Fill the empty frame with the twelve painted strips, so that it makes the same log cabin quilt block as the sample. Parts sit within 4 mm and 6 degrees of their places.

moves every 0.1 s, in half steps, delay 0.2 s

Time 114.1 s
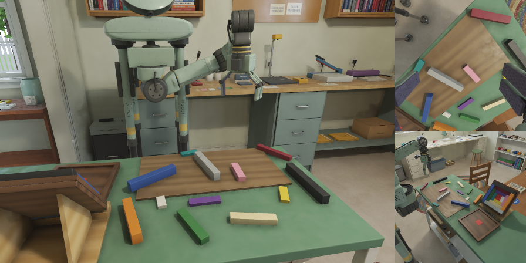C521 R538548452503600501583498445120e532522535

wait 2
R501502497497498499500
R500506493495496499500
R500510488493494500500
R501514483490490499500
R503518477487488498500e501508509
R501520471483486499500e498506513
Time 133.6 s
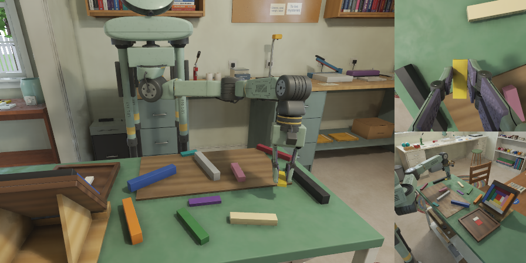C521 R559590391496599485403500525023e536547485

R375490505501528502500e502506508
R370492505501530502500e501506502
R370492505501530502500
R369496506502528503500
R366498506501530502500
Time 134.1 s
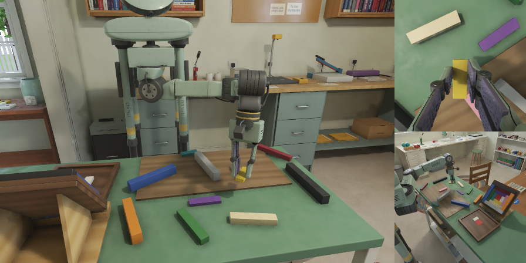C521 R528587392493599486412501547023e537548488

R368498505501530502500
R370498505501528502500
R366498506501530502500
R366500506499530503500
R369500506499530503500e476506444
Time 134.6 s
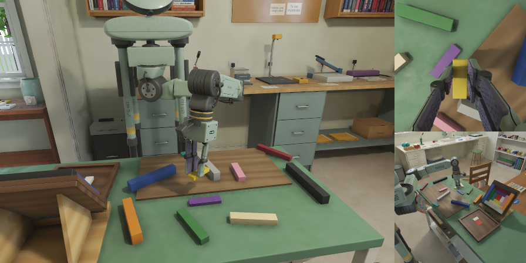C521 R495586394490599489427500568023e535548483

R369502506501530502500
R372502504500528500500
R369504506500528500500
R371506507501528502500
R370506505501530502500
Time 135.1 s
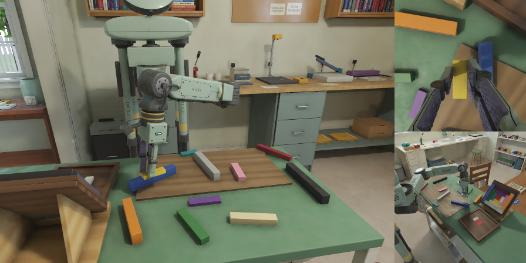C521 R461587395487599492447500585023e528548468

R369508506499530503500
R371510507498528501500
R371512507498528501500e425504429
R372514504501528502500e418510430
R386520505501526502500
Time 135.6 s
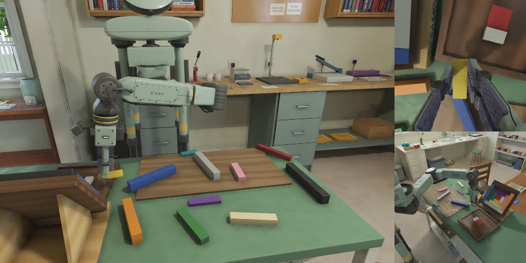C521 R428589397485599495470500595023e514546449

R403522505498522501500
R433524505498514501500
R462522502499508503500
R484514500
R495506499500502500500
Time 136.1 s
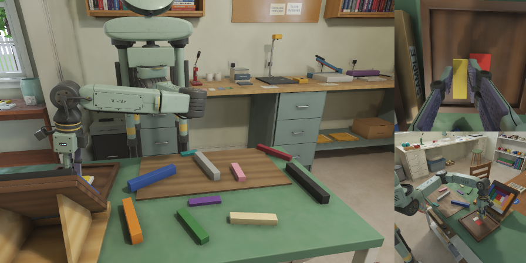C521 R403594398485599498488500599023e495548435

hold
hold
R503510501
R501520502
R499524503
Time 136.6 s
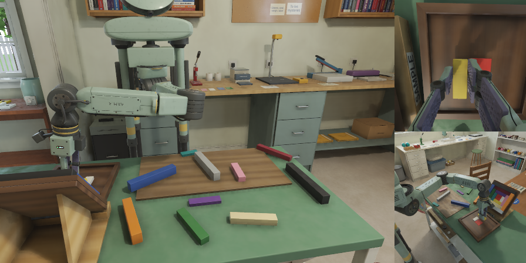C521 R402595398484599499490500599023e494549434

R499522503
R499518503
R501512502
R500506500
R500502500
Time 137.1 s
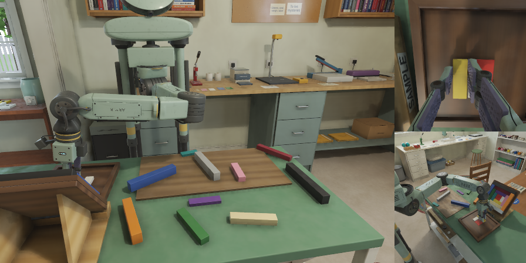C521 R402601398484599499490500599023e494551434

hold
hold
R500500500500500500514
R500500500500500500512
hold
hold
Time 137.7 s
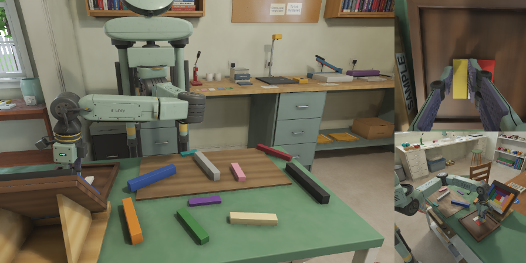C521 R402601398484599499490500599026e494552434

hold
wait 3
R500478500
R504456502498500501500
R526442517500498507500
R554444535498496513504
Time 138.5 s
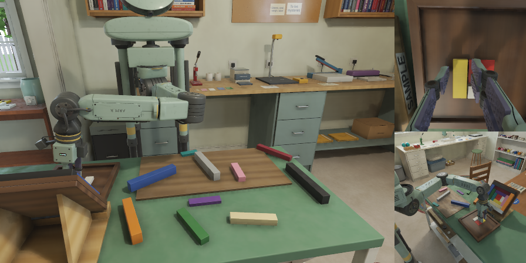C521 R402600398484599499490499599036e494551434

R580454552499494517500
R595468565498492520500
R602480569499492522500e611554611
R606486572499492522500
R605492570500492519500
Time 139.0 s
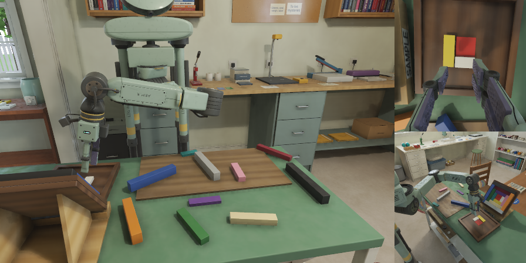C521 R416588408473596496486500599040e512551447

R605496570498492515500
R606498572499494514500
R606498572498494513500
R605500570500492512500
R605504570499492510500
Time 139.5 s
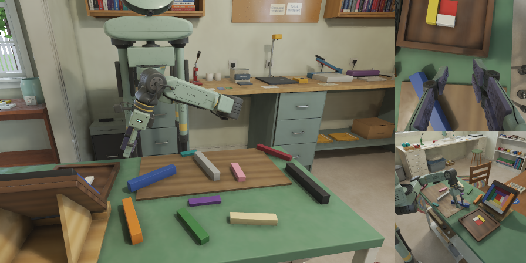C521 R443585426458590490478501598040e534566483

R606506572501494509500
R608508571500494507500
R605510570500492504500e478518639
R604514568500492504500e475488641
R594516563501494502500e473478621
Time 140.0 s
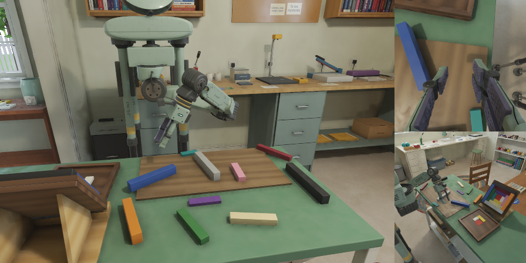C521 R470586444451586485472500596040e535581522

R581518554501494502500e470476602
R555518537e478472569
R538518524502498499500e485482544
R516512511e492494519
hold
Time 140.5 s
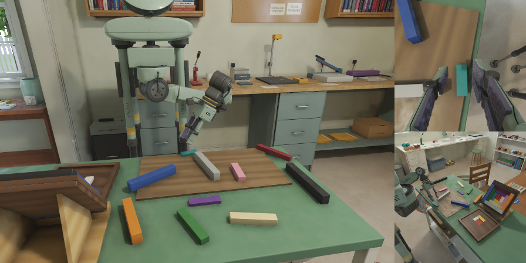C521 R492590459449584482466500594040e528578551

hold
hold
R499516498502500492500
R495530496505498485500
R491540496506498483500
